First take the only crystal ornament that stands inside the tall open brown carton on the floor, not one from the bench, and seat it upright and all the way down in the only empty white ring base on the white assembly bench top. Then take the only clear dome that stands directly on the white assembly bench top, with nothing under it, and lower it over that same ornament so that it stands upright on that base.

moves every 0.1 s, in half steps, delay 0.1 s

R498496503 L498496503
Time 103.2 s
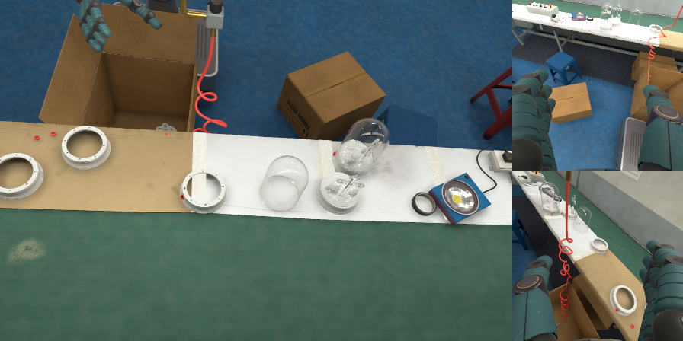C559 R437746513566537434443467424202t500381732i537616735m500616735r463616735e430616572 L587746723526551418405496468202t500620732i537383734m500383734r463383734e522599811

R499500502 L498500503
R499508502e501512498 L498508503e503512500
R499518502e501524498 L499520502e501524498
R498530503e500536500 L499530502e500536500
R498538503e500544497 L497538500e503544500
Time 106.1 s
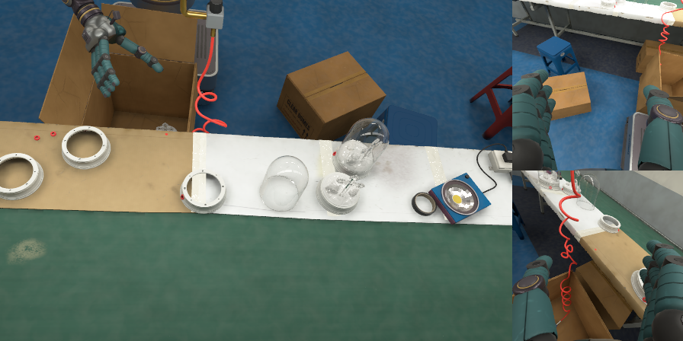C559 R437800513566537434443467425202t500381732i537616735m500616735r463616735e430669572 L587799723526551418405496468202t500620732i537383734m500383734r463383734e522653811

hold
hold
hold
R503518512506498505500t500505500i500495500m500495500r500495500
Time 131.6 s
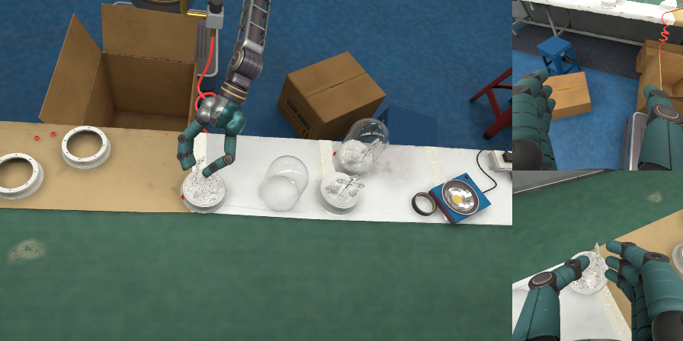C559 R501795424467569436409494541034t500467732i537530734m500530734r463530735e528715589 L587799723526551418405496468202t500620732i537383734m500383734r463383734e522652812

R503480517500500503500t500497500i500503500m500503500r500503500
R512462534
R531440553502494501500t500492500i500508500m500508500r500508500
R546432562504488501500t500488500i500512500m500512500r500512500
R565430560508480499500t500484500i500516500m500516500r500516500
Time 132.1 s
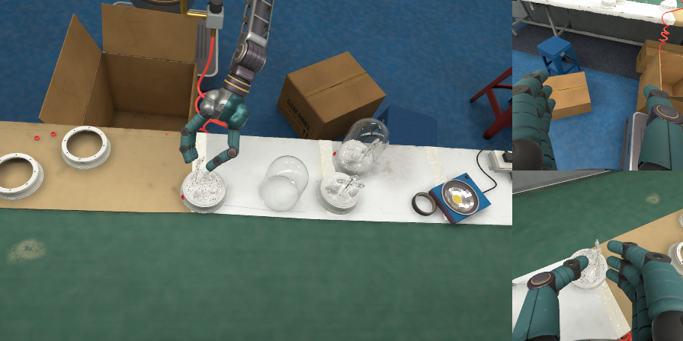C559 R504790429467569436408493539041t500464732i537534734m500534734r463533735e533709595 L587799723526552418405496468202t500620732i537383734m500383734r463383734e522652812

R581438552511474498500t500482500i500518500m500518500r500518500
R590450537511468498500t500481500i500518500m500518500r500518500
R598460523510466497500t500481500i500518500m500518500r500518500
R600470509506464495500t500481500i500518500m500518500r500518500e477454498
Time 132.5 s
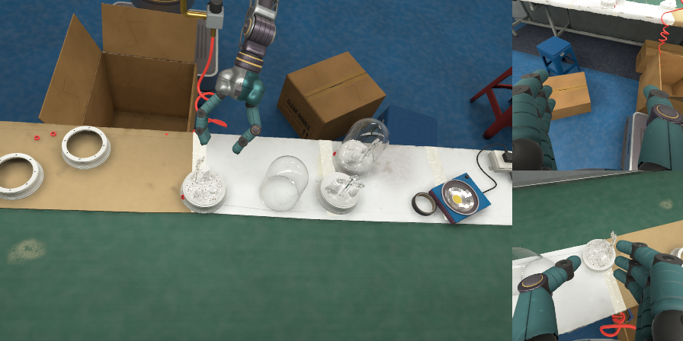C559 R520778440480573434403492521081t500445732i537554735m500554734r463554735e534690605 L587799723525551418405496468202t500620732i537383734m500383734r463383734e522652811

R603478499504462495500t500481500i500518500m500518500r500518500e471464486
R601486488502460494500t500480500i500518500m500518500r500518500e462472474
R600488479500460493500t500480500i500518500m500518500r500518500e456480462
R596494471497460490500t500481500i500518500m500518500r500518500e451490451
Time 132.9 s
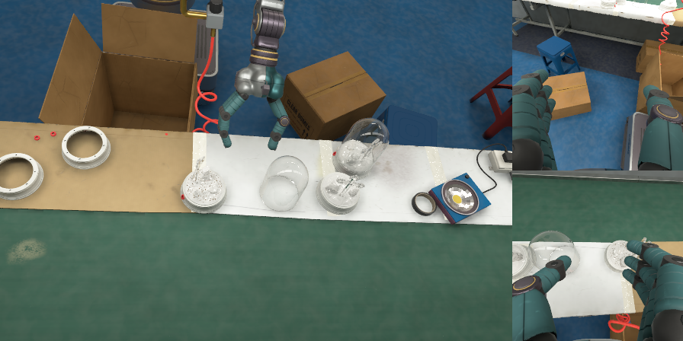C559 R541775439498575434400493495126t500422732i537577735m500577735r463576735e529682604 L587799723525551418405496468202t500620732i537383734m500383734r463383734e522652811

R598498465494460491500t500482500i500518500m500518500r500518500e447502444
R593502462493462490500t500482500i500516500m500516500r500517500e446516435
R587502460494464488500t500481499i500517499m500517499r500517499e446528432
R569502464494470488500t500483500i500511501m500511501r500511501e451532439
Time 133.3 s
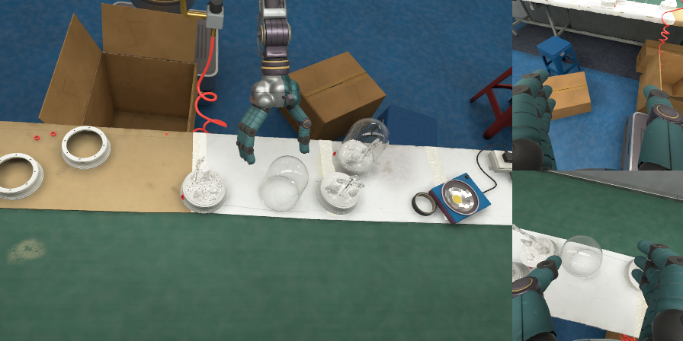C559 R562776432517573434405495470171t500400733i537599735m500599735r463600735e521684594 L587799723525552418405496468202t500620732i537383734m500383734r463383734e522652812

R550498470494476488500t500491501i500509500m500509500r500509500e458530449
R526496485496484489500i500507500m500507500r500507500
Rt500495499r500505499
R499492502t500496499
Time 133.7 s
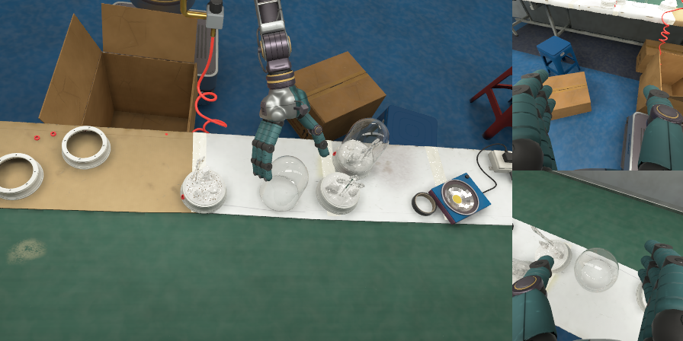C559 R574778426531571436411498455201t500385733i537614735m500614735r463614735e515690585 L587799723525552418405496468202t500620732i537383734m500383734r463383734e522652812

hold
R499498502t500503500i500497500m500497500r500497500
R499516502498500499500t500503501i500499500m500499500r500499500
R499536502t500508502i500496501m500496501r500496501
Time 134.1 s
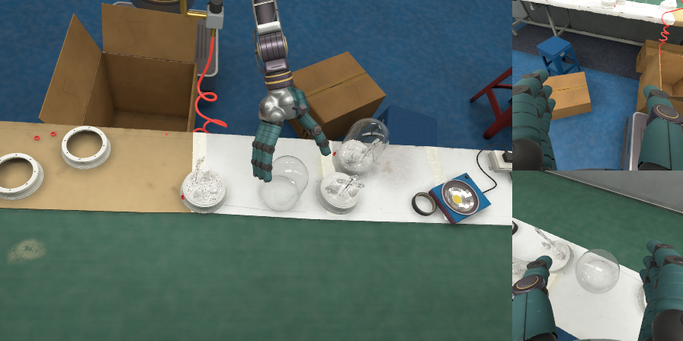C559 R574778426533570436411500454202t500382732i537616735m500616735r463616735e513689585 L587799723526551418405496468202t500620732i537383734m500383734r463383734e522652812

R498560503500500497500t500503500i500496500m500496500r500496500
R498574503t500508499i500491500m500491500r500491500
R496582505t500508498i500490499m500490499r500490499
R499578504t500508499i500490499m500490499r500490499
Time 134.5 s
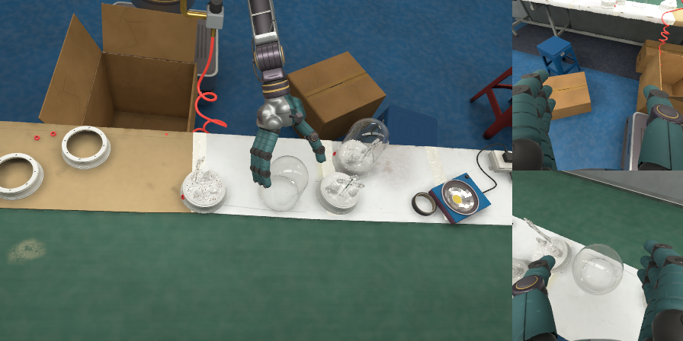C559 R574789426533569436411500454192t500389733i537609735m500609735r463609735e513694582 L587799723526552418405496468202t500620732i537383734m500383734r463383734e522652812

R496566502t500507499i500490499m500489499r500489499
R498552503t500506500i500490500m500490500r500490500
R498536503t500506500i500495500m500495500r500495500
R496526505t500507500i500496500m500497500r500497500
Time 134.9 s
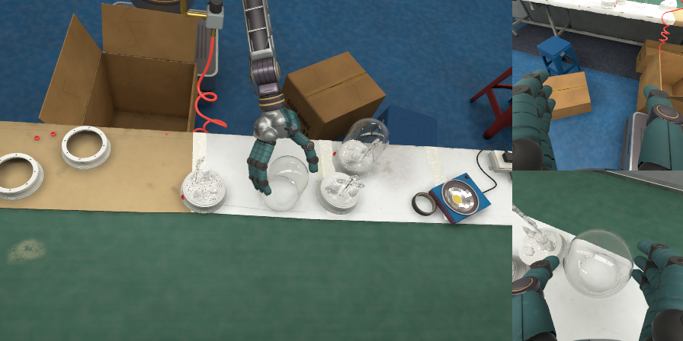C559 R575804426534569436411501454168t500398732i537595734m500595734r463595734e513701580 L587799723526552418405496468202t500620732i537383734m500383734r463383734e522652812

R498512503t500502501i500496500m500496500r500496500
Rt500498500i500499500m500499500r500499500
Rt500502499
Rt500507501i500497501m500497501r500497501
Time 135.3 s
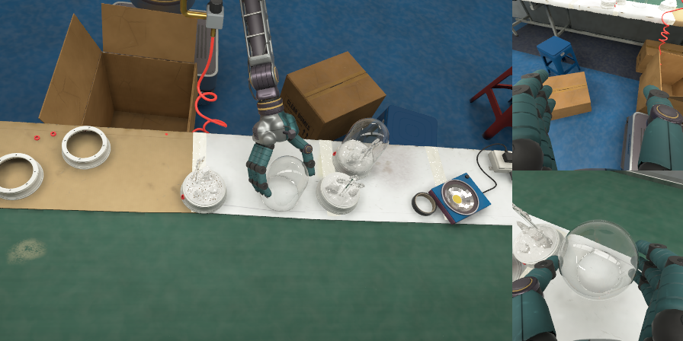C559 R575809426534569436411501454161t500402733i537591734m500591734r463591734e512703579 L587799723526552418405496468202t500620732i537383734m500383734r463383734e522652812

Rt500503499i500497500m500497500r500496500
Rt500505500i500495500m500495500r500495500
Ri500496500m500496500r500496500
Rt500504500i500495500m500495500r500495500
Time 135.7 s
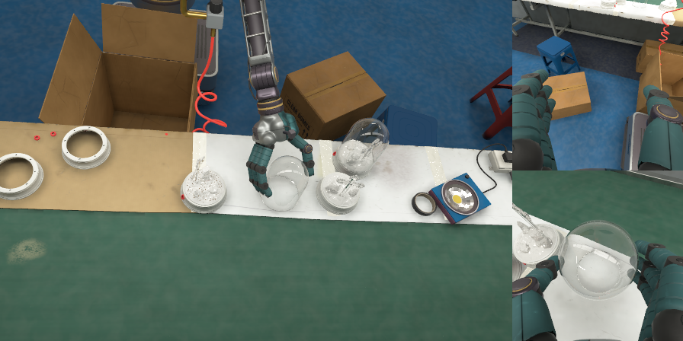C559 R575809426534569436411501454153t500407732i537588735m500588735r463588735e512703579 L587799723526552418405496468202t500620732i537383734m500383734r463383734e522652812

Rt500503500i500495500m500495500r500495500
Rt500504500i500495500m500501500r500495500
Rt500504500i500495500m500502500r500495500
Rt500504500i500495500r500495500
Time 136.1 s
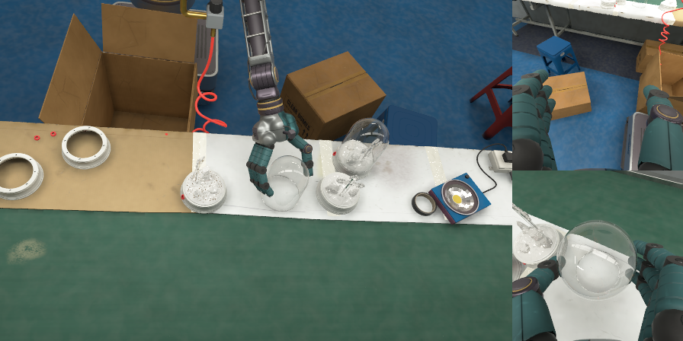C559 R575809426534569436411501454146t500410732i537583735m500585735r463582735e512703579 L587799723526552418405496468202t500620732i537383734m500383734r463383734e522652812

Rt500499500i500495500r500499500
Rt500499500i500495500r500501500
Rt500502500i500499500m500499500r500499500
Rt500509500i500498500m500496500r500496500
Rt500515500i500495500m500493500r500493500
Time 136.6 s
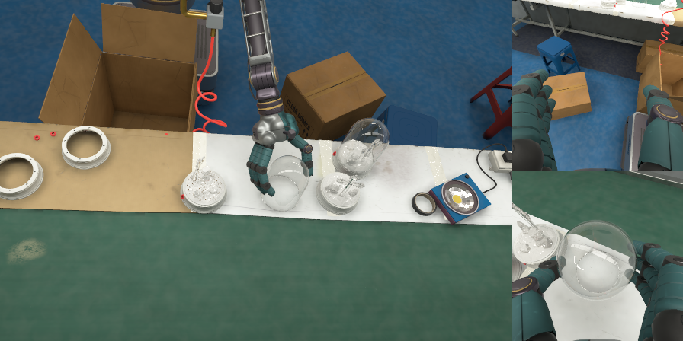C559 R575809426534569436411501454146t500411732i537578735m500586735r463581734e512703579 L587799723526552418405496468202t500620732i537383734m500383734r463383734e522652812

Rt500517501i500493501m500493501r500491501
hold
Rt500517500i500490500m500492500r500489500
Rt500516500m500492500r500489500
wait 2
R490476500498506499500
R481454496498514499500
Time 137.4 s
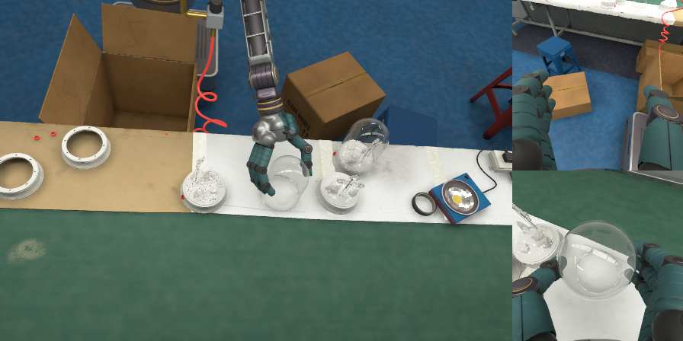C559 R575809426534569436411501454141t500414732i537577735m500583735r463580734e512703579 L587799723526552418405496468202t500620732i537383734m500383734r463383734e522652812

R470426493498520499500
R462412491500526500500
R454406488502530501500
R451404486500530503500
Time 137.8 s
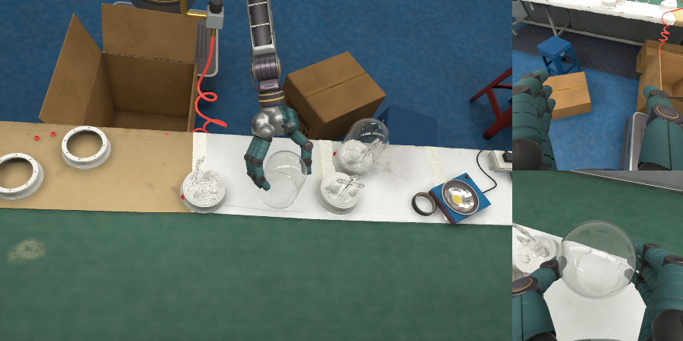C559 R569798424527568432406502465141t500414732i537577735m500583735r463580734e517698584 L587799723526551418405496468202t500620732i537383734m500383734r463383734e522652812

R444406486498532503500
R442408487498534503500
R438410489498534503500
R434412488498534503500
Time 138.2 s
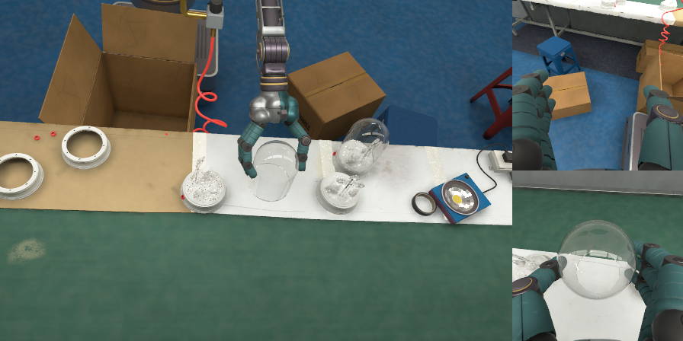C559 R558780422511569429401502487141t500414732i537577735m500583735r463580734e523696590 L587799723526552418405496468202t500620732i537383734m500383734r463383734e522652812

R428418489498536503500
R423424490498536503500
R418430494498536503500
R412438495498536503500e488530479
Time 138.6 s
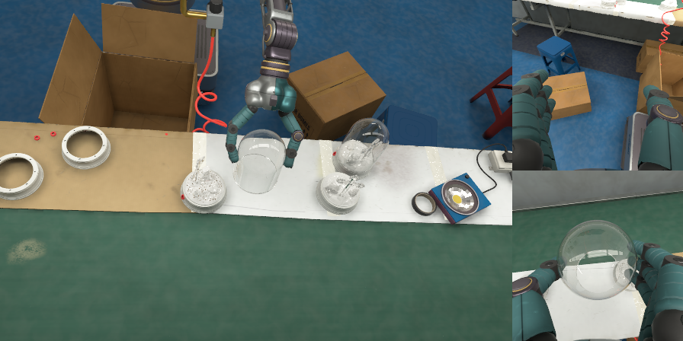C559 R543764419493570428401502511141t500414732i537577735m500583735r463580734e524698590 L587799723526552418405496468202t500620732i537383734m500383734r463383734e522652812

R408446497499536502500
R406458500499536502500
R403468503498532503500
R409478505498528503500
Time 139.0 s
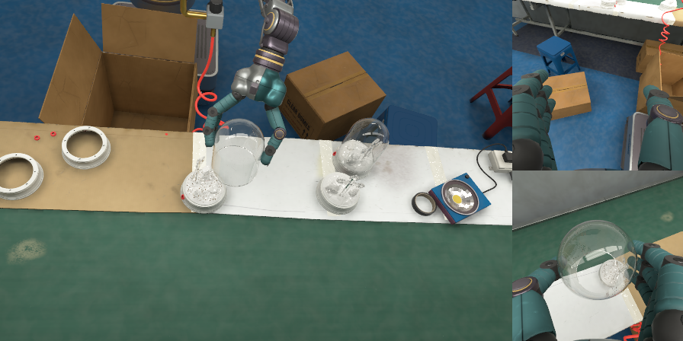C559 R525754419475569432407502536141t500414732i537577735m500583735r463580734e520700586 L587799723526552418405496468202t500620732i537383734m500383734r463383734e522652812

R422488507499524502500
R440492508500518503500
R467496508500510503500
hold
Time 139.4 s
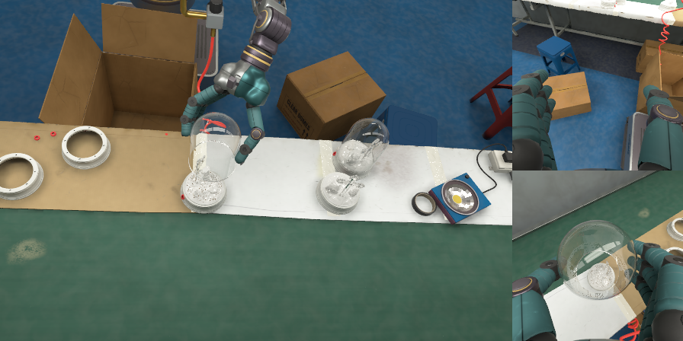C559 R509752420464569437414501551141t500414732i537577735m500583735r463580734e518701584 L587799723526551418405496468202t500620732i537383734m500383734r463383734e522652812

hold
hold
R492516504
R491540506
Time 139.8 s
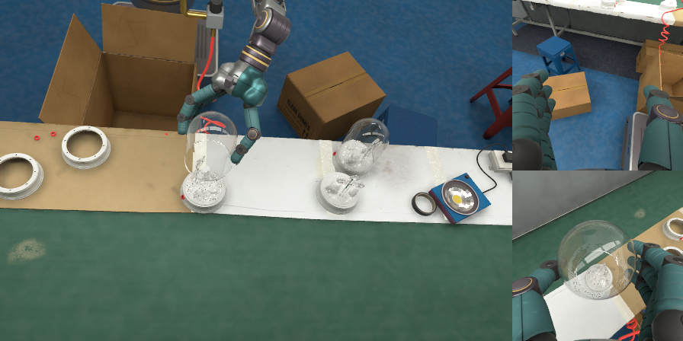C559 R508752420462569438415500552141t500414732i537577735m500583735r463580734e518702583 L587799723526552418405496468202t500620732i537383734m500383734r463383734e522652812

R492566504
R496576502e519548504
R498582503e517554500
R499584504e515550504
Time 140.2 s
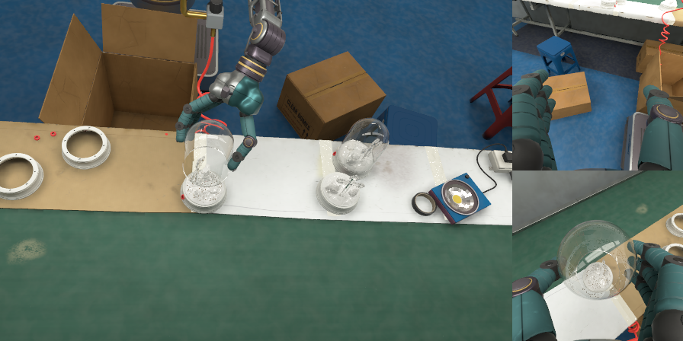C559 R507764420462569438415500552141t500414732i537577735m500583735r463580734e521707584 L587799723526552418405496468202t500620732i537383734m500383734r463383734e522652812

R498582506e511548498
R498580503e507550498
R498576503e504552495
R498566503e502548497
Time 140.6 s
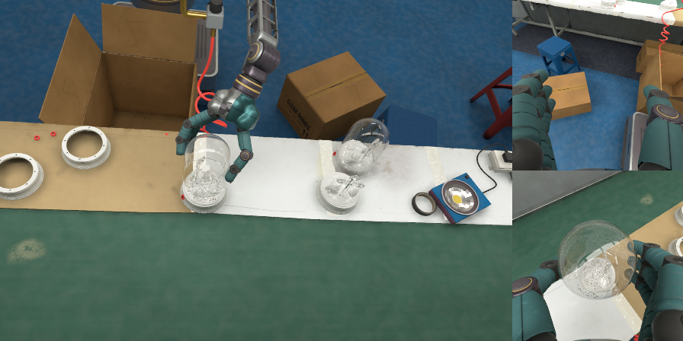C559 R507782420462568438415500552141t500414732i537577735m500583735r463580734e524716585 L587799723526552418405496468202t500620732i537383734m500383734r463383734e522652812

R498548503
R498530503
R496512505
hold
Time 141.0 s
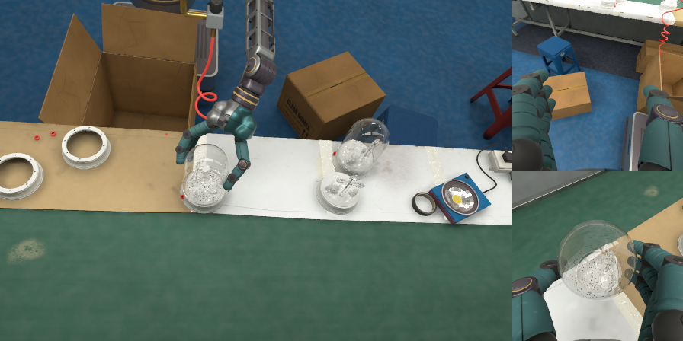C559 R507794420462568438415500552141t500414732i537577735m500583735r463580734e524723585 L587799723526552418405496468202t500620732i537383734m500383734r463383734e522652812

R498494503
hold
R499496502
R502498504
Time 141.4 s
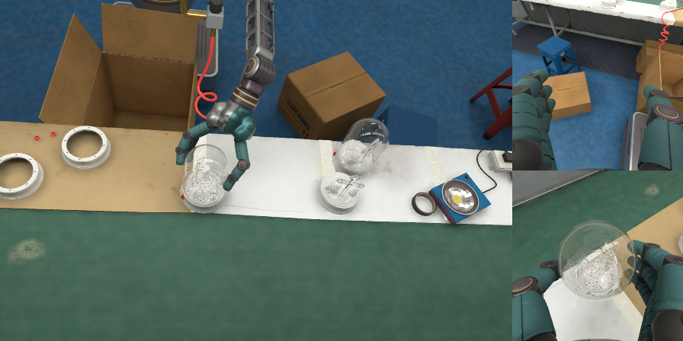C559 R507795421462568438415500552141t500414732i537577735m500583735r463580734e525723585 L587799723526551418405496468202t500620732i537383734m500383734r463383734e522652812

R506502505
R504504505
R500506503
R496506502
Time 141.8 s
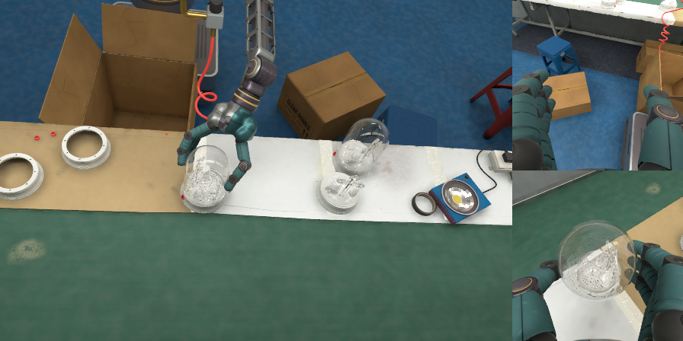C559 R508796421462569438415500552141t500414732i537577735m500583735r463580734e525724585 L587799723526552418405496468202t500620732i537383734m500383734r463383734e522652812

R498506503
hold
hold
hold
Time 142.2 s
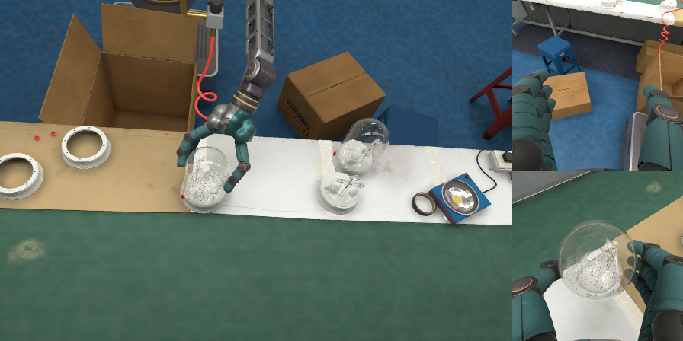C559 R508798421462568438415501552141t500413732i537577735m500583735r463580734e525725585 L587799723526552418405496468202t500620732i537383734m500383734r463383734e522652812

hold
R499500502
R499502502
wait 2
R499504502t500509501i500496500m500497500r500495500
Rt500499500i500499500m500499500r500499500
Ri500501500m500501500r500501500
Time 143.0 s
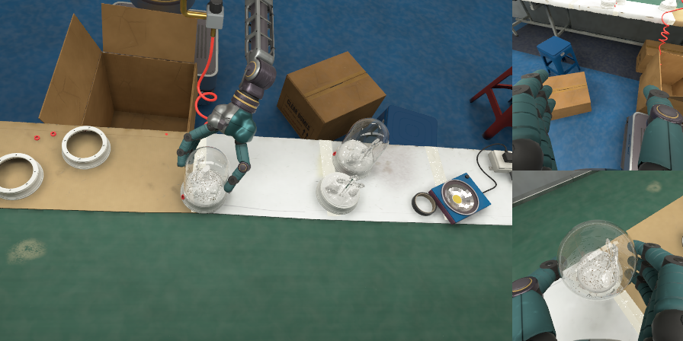C559 R508798421462568438415501552142t500414732i537578734m500584734r463581734e525725585 L587799724526551418405496468202t500620732i537383734m500383734r463383734e522652812

Rt500498500i500501500m500501500r500501500
Rt500498500i500502500m500502500r500502500
Rt500497500i500503500m500503500r500503500
Rt500493500i500512500m500509500r500509500
